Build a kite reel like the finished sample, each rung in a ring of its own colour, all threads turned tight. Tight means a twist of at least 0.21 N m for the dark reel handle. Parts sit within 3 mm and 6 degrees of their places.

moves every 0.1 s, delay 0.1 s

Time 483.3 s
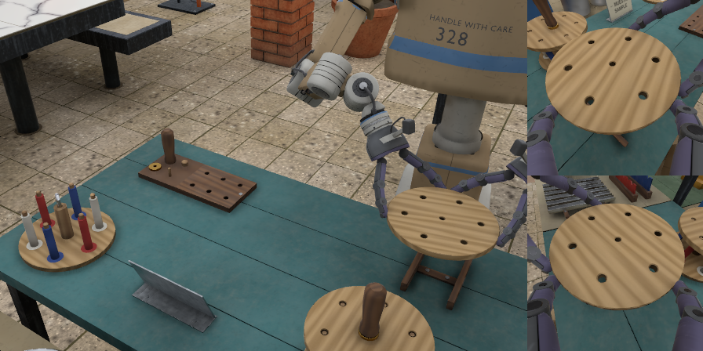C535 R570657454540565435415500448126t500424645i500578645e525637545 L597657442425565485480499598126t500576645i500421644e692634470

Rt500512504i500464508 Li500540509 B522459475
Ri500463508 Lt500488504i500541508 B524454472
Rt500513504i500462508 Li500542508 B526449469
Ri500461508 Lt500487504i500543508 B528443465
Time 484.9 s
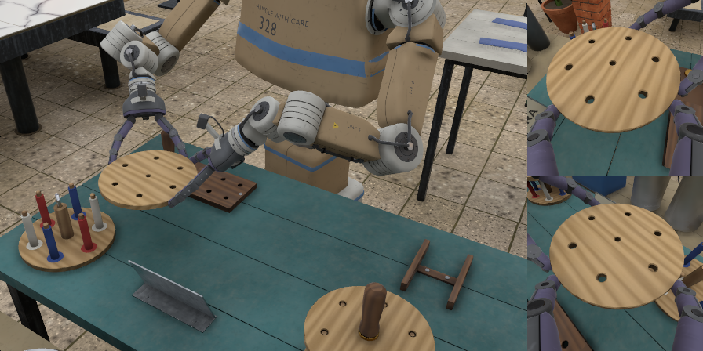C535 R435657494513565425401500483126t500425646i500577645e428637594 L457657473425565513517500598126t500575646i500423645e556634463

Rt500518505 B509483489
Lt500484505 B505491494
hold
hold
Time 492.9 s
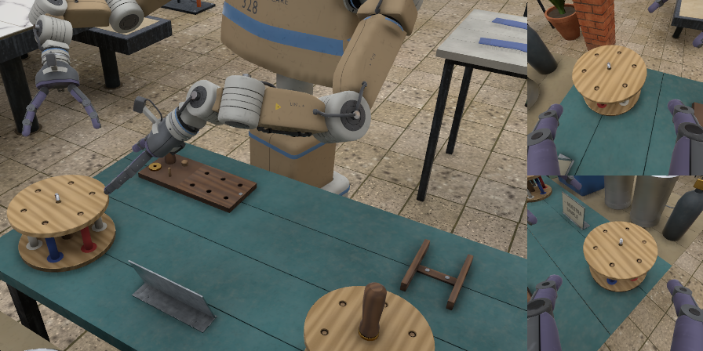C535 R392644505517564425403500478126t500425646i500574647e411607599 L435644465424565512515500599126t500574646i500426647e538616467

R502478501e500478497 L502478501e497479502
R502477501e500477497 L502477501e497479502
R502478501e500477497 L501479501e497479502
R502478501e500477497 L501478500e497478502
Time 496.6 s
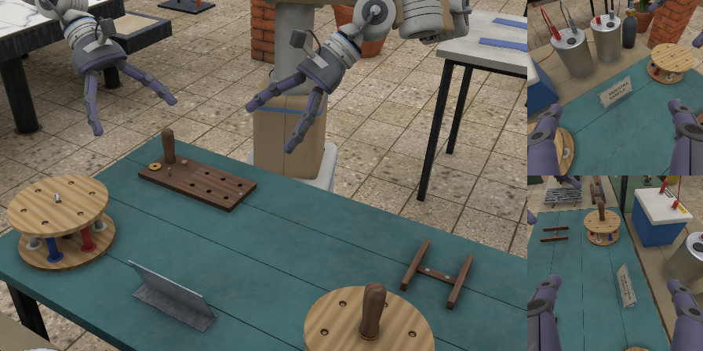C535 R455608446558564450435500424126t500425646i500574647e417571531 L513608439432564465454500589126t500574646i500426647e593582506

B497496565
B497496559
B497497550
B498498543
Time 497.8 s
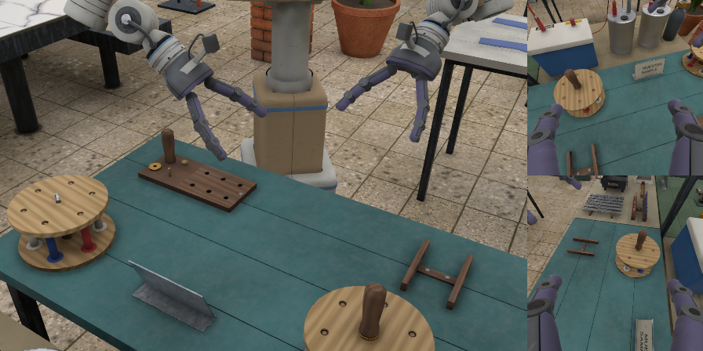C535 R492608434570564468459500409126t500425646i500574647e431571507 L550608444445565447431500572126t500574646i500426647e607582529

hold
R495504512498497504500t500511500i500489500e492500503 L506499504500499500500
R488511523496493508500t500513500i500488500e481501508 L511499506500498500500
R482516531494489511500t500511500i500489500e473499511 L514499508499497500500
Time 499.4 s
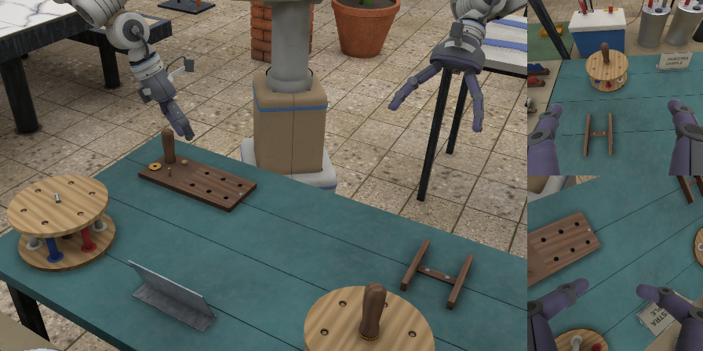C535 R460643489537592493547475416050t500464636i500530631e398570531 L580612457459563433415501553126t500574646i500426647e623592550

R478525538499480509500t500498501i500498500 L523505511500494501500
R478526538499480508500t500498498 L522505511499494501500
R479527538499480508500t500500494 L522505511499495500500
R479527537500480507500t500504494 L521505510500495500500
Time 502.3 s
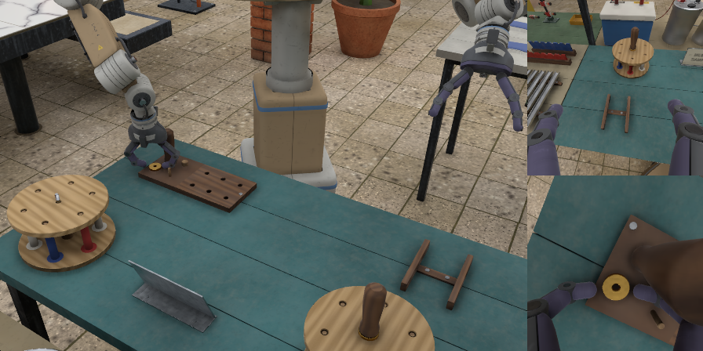C535 R433692533502598517599500488040t500471630i500528630e402584545 L600618464470562427407500538126t500574646i500426647e630595565

R500499501
Ri500501501
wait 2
Ri500501501
hold
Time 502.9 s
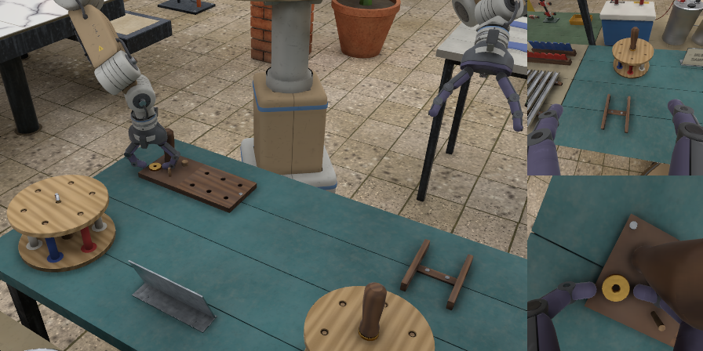C535 R433692533502598517599500488041t500471630i500528630e401584545 L600618464470562427407500538126t500574646i500426647e630595565

Rt500504500i500497501
Rt500505500i500495501
Rt500505500i500495500
Rt500503500i500495500
Rt500502500i500495500
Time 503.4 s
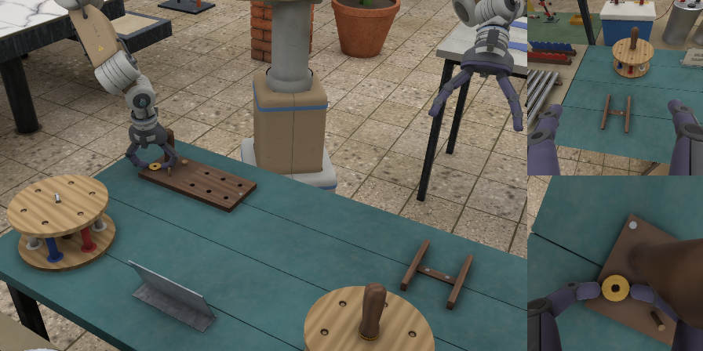C535 R433692533502598517599500488031t500476630i500523630e401584545 L600618464470562427407500538126t500574646i500426647e630595565

Rt500502500i500495500
Rt500498500i500499500
Rt500500499i500498499
R500500501t500502498i500496498
hold
Rt500503499i500495499
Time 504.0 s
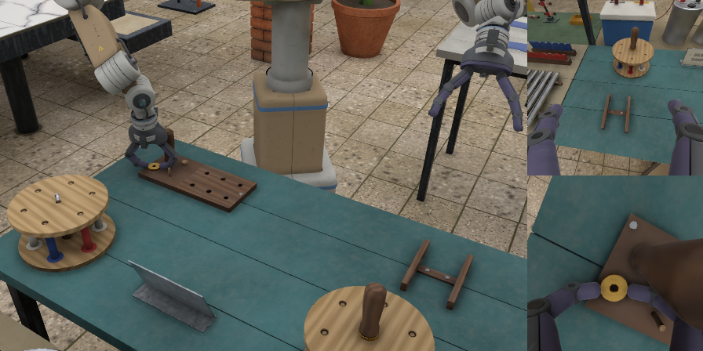C535 R433692533502598517599500488027t500477629i500520630e402584545 L600618464470562427407500538126t500574646i500426647e630595565

hold
R501500501
Rt500504500
hold
hold
R500500501
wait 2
R500497501
R500494501
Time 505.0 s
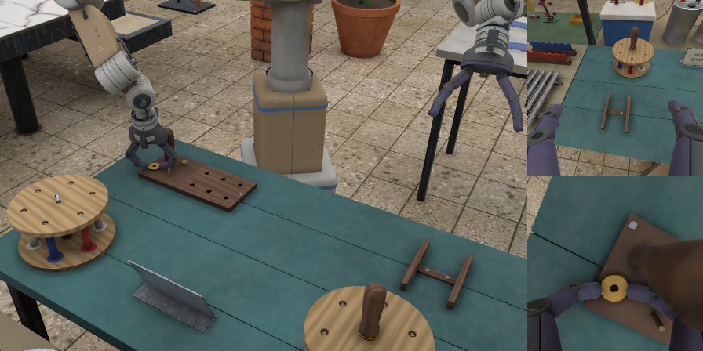C535 R433692533502598517599500488026t500478630i500520630e401584545 L600618464470562427407500538126t500574646i500426647e630595565

R500491501i500494498
R500488501
R500484501t500504498i500493497
R499481499500499500500t500503498i500495498
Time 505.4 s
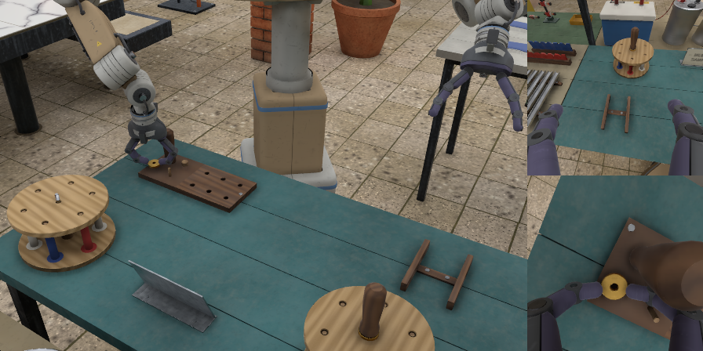C535 R433687533502599517599500488025t500478631i500520631e399581545 L600618464470562427407500538126t500574646i500426647e630595565

R495477491499490499500t500502499i500496499
R490474482497478498500
R484475471497467497500
R479478463497460498500
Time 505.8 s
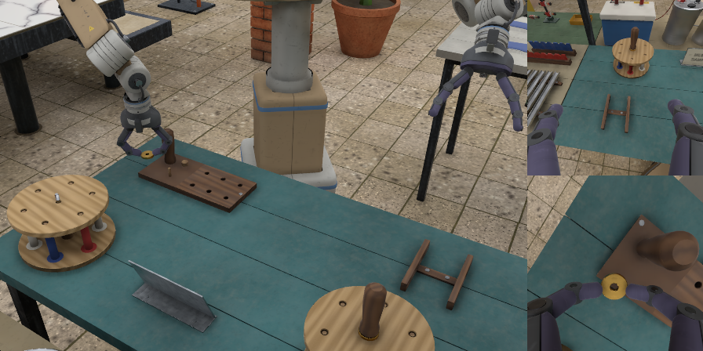C535 R429677525500599514598498518025t500478630i500519631e395575542 L600618464470562427407500538126t500574646i500426647e630595565

R477480458497457498500
R476480458497456499500t500503498i500495497
R477481459497456500500t500504498
R476482457497455500500i500494497
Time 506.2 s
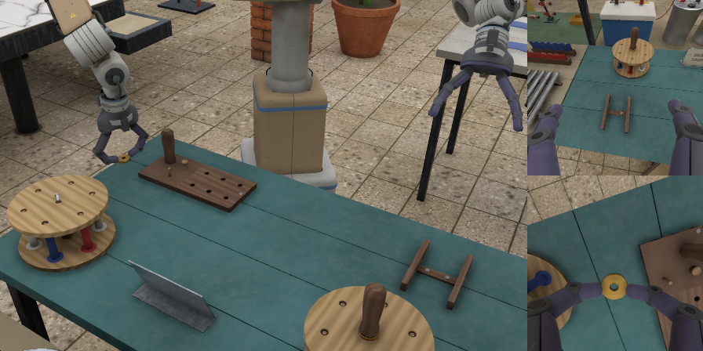C535 R418669506495600507567498574025t500478630i500519631e395568535 L600618464470562427407500538126t500574646i500426647e630595566

R477484458498456501500i500493497
R476485458499456502500
R476486456499455503500
R477488457499457504500t500505498
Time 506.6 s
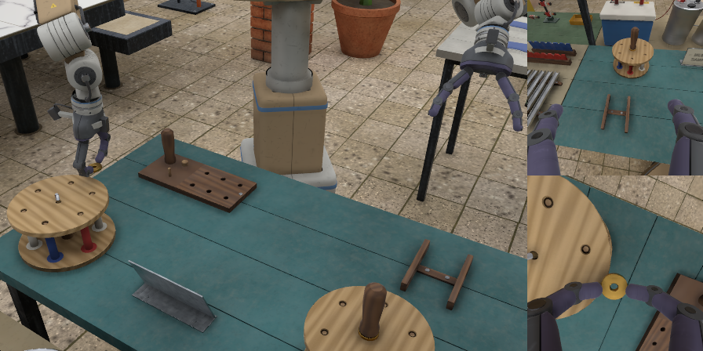C535 R408663487490600501507500600025t500478630i500519631e397564528 L600618464470562427407500538126t500574646i500426647e630595566

R476488458499462505500
R478490460499470505500
R484498470498481504500
R490505483498491503500
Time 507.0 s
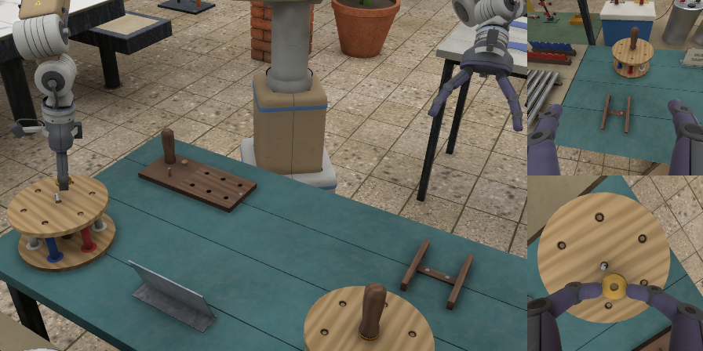C535 R398660470486599495464500593025t500478631i500519631e404562519 L600618464470562427407500538126t500574646i500426647e630595566

R496505494
R500501499499499501500t500504498i500494498
Ri500495498
Rt500502499i500496499
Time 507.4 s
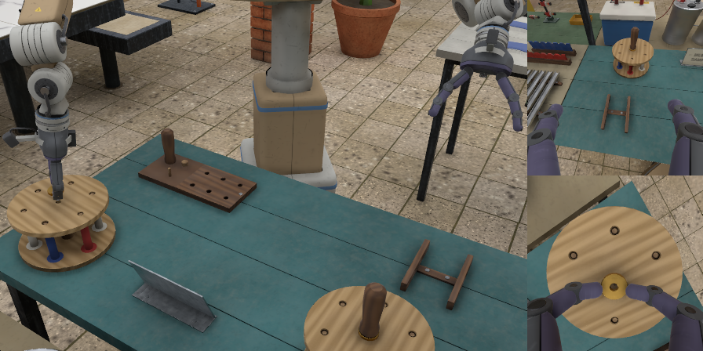C535 R397662468484599493461500592025t500478630i500519631e406563518 L600618464470562427407500538126t500574646i500426647e630595566

Ri500496498
hold
R501499501
R502499501
hold
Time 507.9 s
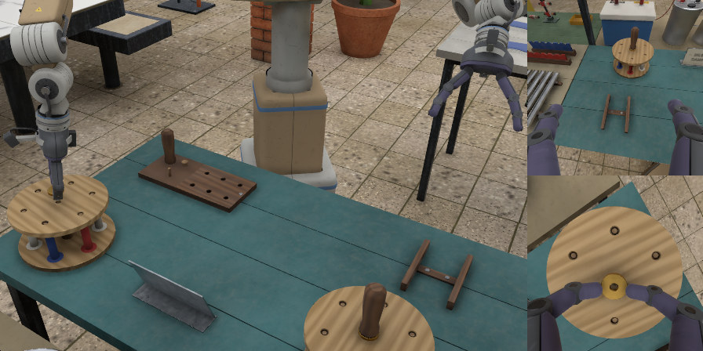C535 R397662467484598493461500592025t500478631i500519631e406563518 L600618464470562427407500538126t500574646i500426647e630595566

hold
hold
R500499502500500499500
R499499502500500498500
R499500501500500498500
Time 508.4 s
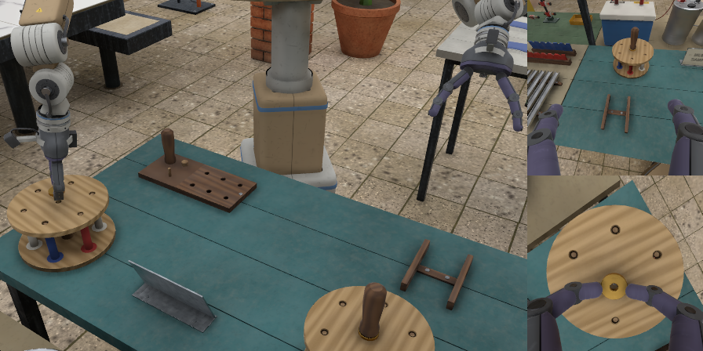C535 R397663468485599493461501592025t500478631i500519631e406563518 L600618464470562427407500538126t500574646i500426647e630595566

R500502501
R501503502
R501503502
R501504502
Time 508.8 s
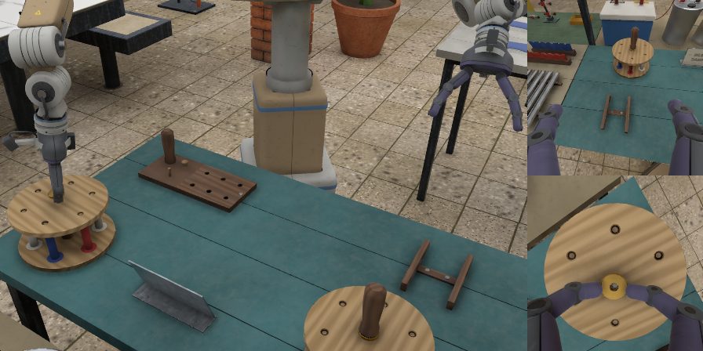C535 R397664468487599493461501592025t500478631i500519631e407564517 L600618464470562427407500538126t500574646i500426647e630595566

R501504502
R501504501
R501504501
R501504502
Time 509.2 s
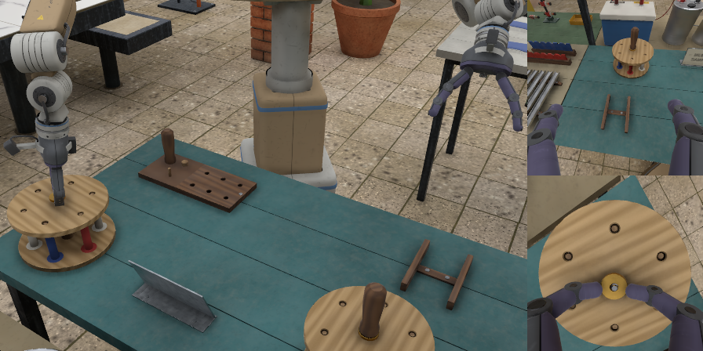C535 R397667468487599493461501592025t500478630i500519631e409566517 L600618464470562427407500538126t500574646i500426647e630595566

R501503502
hold
R501499501
hold
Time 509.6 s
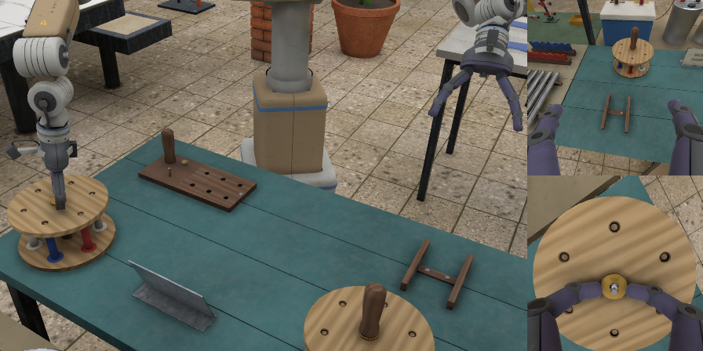C535 R397669468487599493461501592025t500478630i500519631e410567516 L600618464470562427407500538126t500574646i500426647e630595566

hold
Rt500501499i500498499
R501497501t500501500i500499500
R501490501t500498500i500502500
R501480502t500496500i500504500
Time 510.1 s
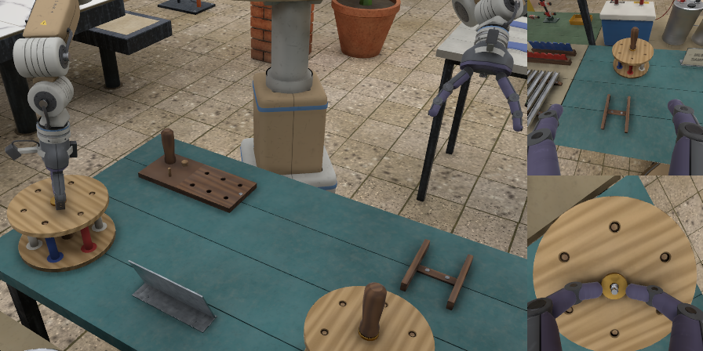C535 R397668468487599493461501592025t500478630i500520631e409566517 L600618464470562427407500538126t500574646i500426647e630595566

R500469503t500490501i500510500
R500463502t500492501i500510500
R500473502i500507500
Rt500499500
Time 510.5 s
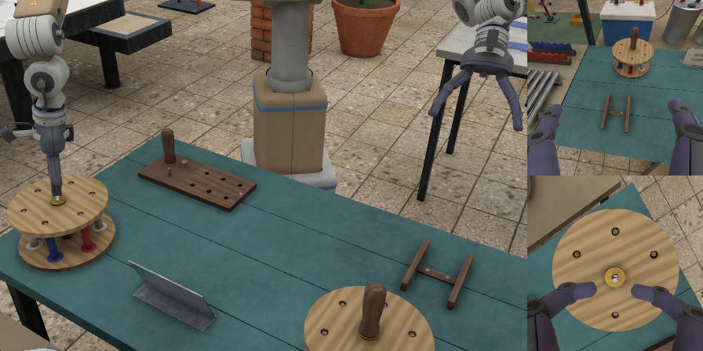C535 R397656467486599493461502592043t500469631i500529631e402559520 L600618464470562427407500538126t500574646i500426647e630595566

Rt500500499
hold
hold
Rt500495505i500505505
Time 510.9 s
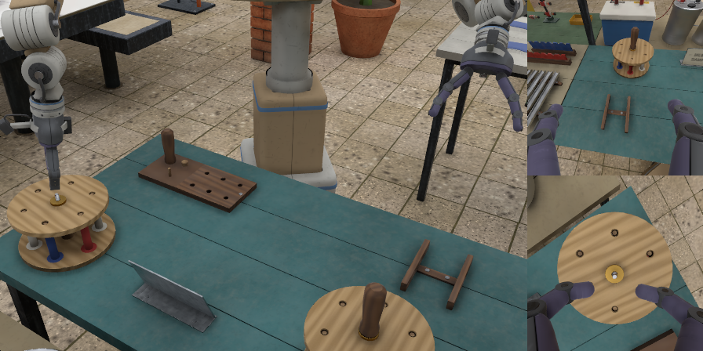C535 R397655468487599493461501592045t500469630i500530631e402559519 L600618464470562427407500538126t500574646i500426647e630595566

Rt500483514i500519514
Rt500468516i500533516
Rt500469510i500536509
R501498501t500478503i500524503
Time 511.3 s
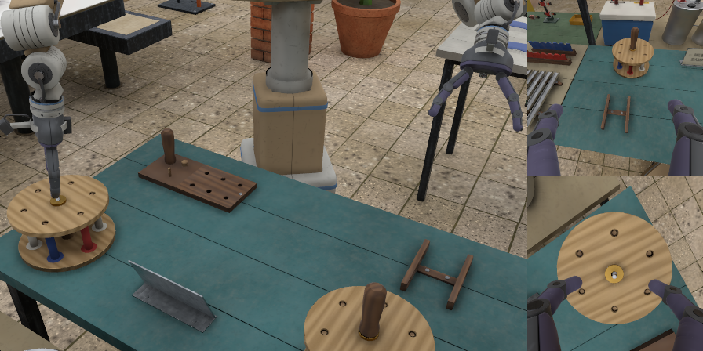C535 R397655468487599493461501592107t500439647i500562647e402559519 L600618464470562427407500538126t500574646i500426647e630595566

Rt500487499
Ri500503500
hold
R502498503t500504500i500494500
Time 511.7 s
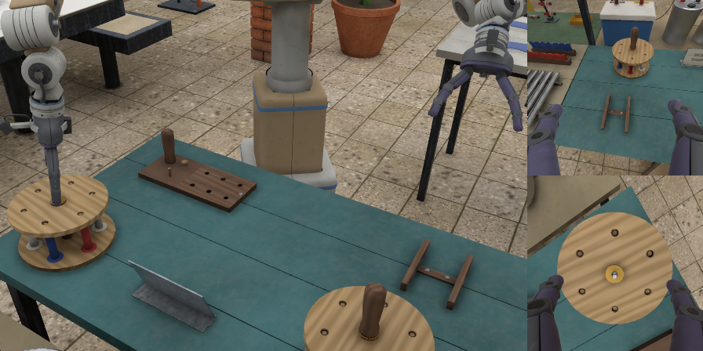C535 R397655468487599493461501592126t500426646i500573647e402559519 L600618464470562427407500538126t500574646i500426647e630595566

R507498512500498499500t500512500i500489500
R514498523501495499500t500512500i500489500
R520498534501493499500t500509499i500490499
R525497541501492498500t500506499i500490499
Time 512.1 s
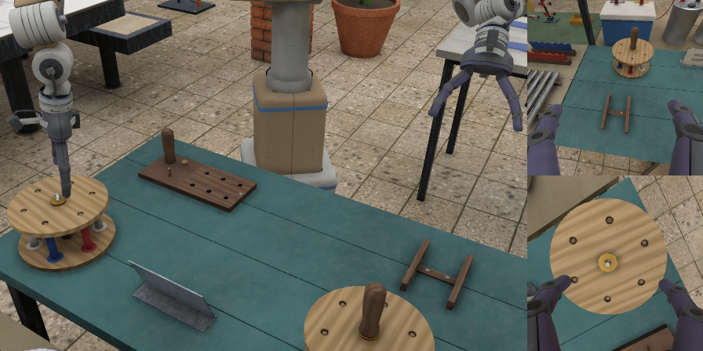C535 R402655476488599493455501589105t500439646i500561647e396558525 L600618464470562427407500538126t500574646i500426647e630595566

R527498544502492497500t500505500i500490500
R527498545503491497500t500506500i500489500
R527499544502491498500t500507500i500488500
R528501545502491498500t500508500i500489500
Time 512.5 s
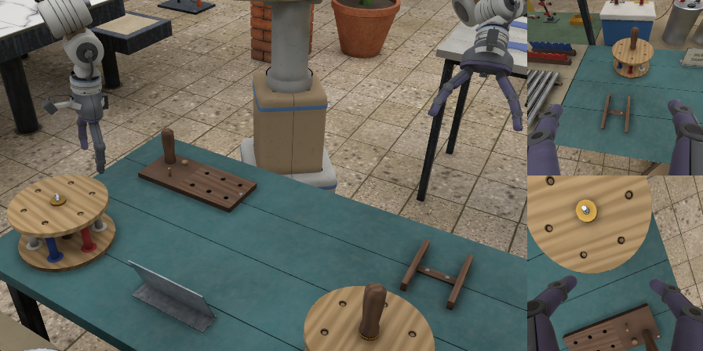C535 R414654495492599494444500583085t500446646i500548647e390557534 L600618464470562427407500538126t500574646i500426647e630595566

R527502544503491498500t500508500i500488500
R526502544503492497500t500507500i500488500
R526504543502492497500t500507500i500495500
R527505544502491498500t500508500i500495500
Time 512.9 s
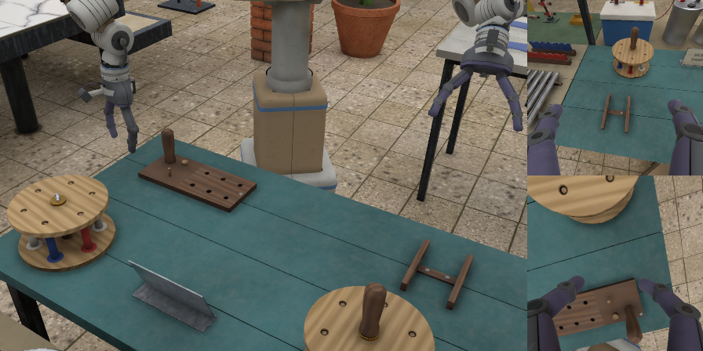C535 R425656514495600496434500575063t500456646i500535647e388558539 L600618464470562427407500538126t500574646i500426647e630595566

R527505543502491498500t500509500e503508500
R526506543502492498500t500502500i500494499
R525507541502492498500t500509498i500483496
R524507540502492498500t500503499i500496499
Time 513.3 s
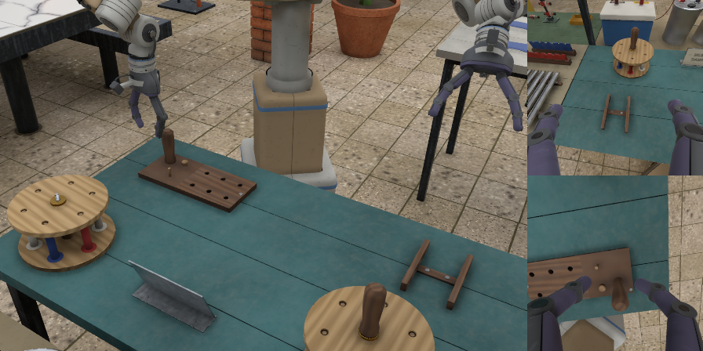C535 R437659532498600499425500566048t500463646i500528646e390563539 L600618464470562427407500538126t500574646i500426647e630595565

R518508529501494498500t500513498i500488497
R510509518501496499500t500501501i500509502
R505506510t500499501
hold
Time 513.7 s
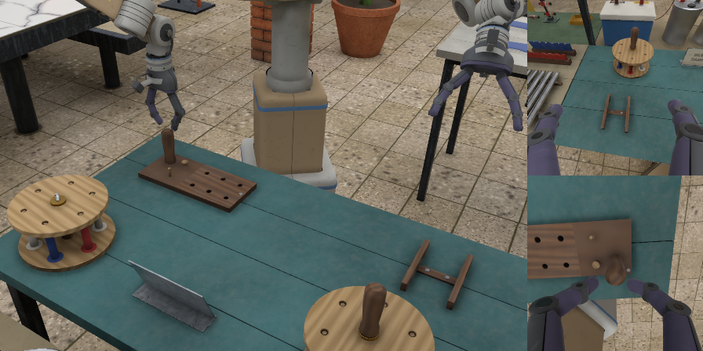C535 R443663541500600500420500561042t500469646i500528646e392568540 L600618464470562427407500538126t500574646i500426647e630595565

hold
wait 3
R500499500
R499499500
hold
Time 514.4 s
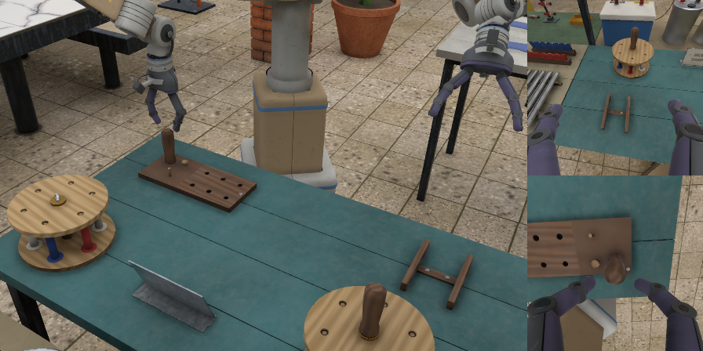C535 R443663540500600500421500561048t500468646i500532647e392568540 L600618464470562427407500538126t500574646i500426647e630595566

hold
hold
R500507501t500505500i500495500
R500514500
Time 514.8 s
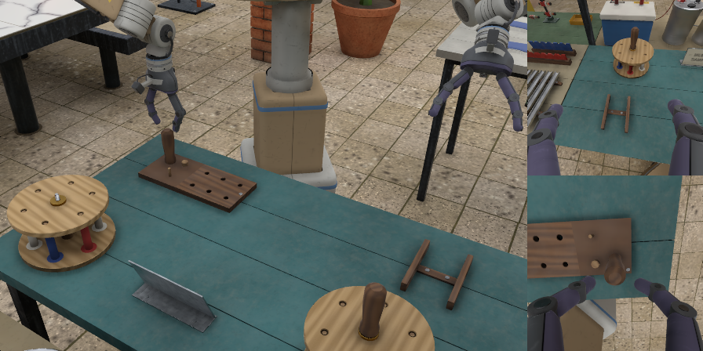C535 R442664540500600500421500561046t500469646i500531647e392568541 L600618464470562427407500538126t500574646i500426647e630595566

R501515500i500495500
R501513501t500505500i500495500
R500509501i500495500
R500507501t500504500i500495500
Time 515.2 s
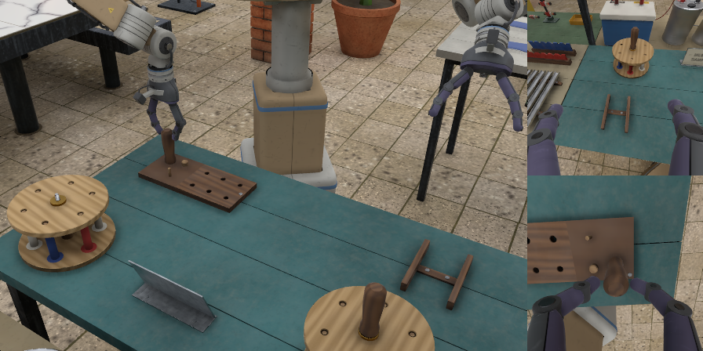C535 R442670540500600500421500561033t500475646i500525647e393571541 L600618464470562427407500538126t500574646i500426647e630595565

Rt500504500i500495500
Rt500504500i500495500
R500496501t500501500i500498500
R500492501t500508497i500486495
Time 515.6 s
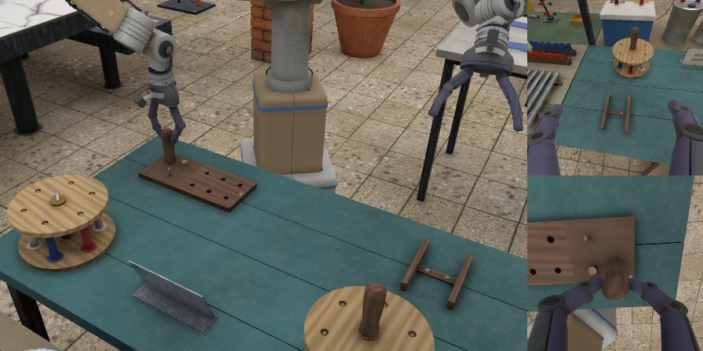C535 R442671540500600500421500561029t500477646i500522647e393571542 L600618464470562427407500538126t500574646i500426647e630595565

R500484500t500517493i500473488
R499477498t500523490i500466483
R493473490
R486472478t500523490i500467484
